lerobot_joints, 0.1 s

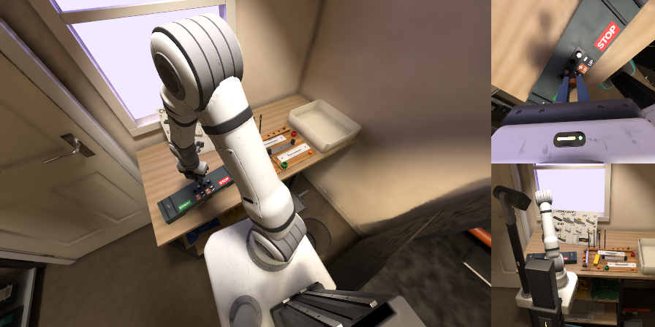R joints -25 24 129 -1 27 62, 420 169 137, 0 -1 -100, -58 -81 1, 13. Torso joints 554. Base. Head -23 54. Camera -9 122 776, 54 -23 -81, -39 -92 0
{"j1.pos": -25.4, "j2.pos": 24.2, "j3.pos": 128.9, "j4.pos": -1.0, "j5.pos": 27.2, "j6.pos": 61.9, "grip.pos": 12, "t1.pos": 554.4, "forward.pos": 0.0, "left.pos": 0.0, "turn_left.pos": 0.0, "pan.pos": -22.9, "tilt.pos": 53.8}

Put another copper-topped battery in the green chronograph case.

{"j1.pos": -29.2, "j2.pos": 27.4, "j3.pos": 126.4, "j4.pos": -0.1, "j5.pos": 26.5, "j6.pos": 65.0, "grip.pos": 0, "t1.pos": 554.4, "forward.pos": 0.2, "left.pos": 0.0, "turn_left.pos": 0.0, "pan.pos": -22.9, "tilt.pos": 53.8}
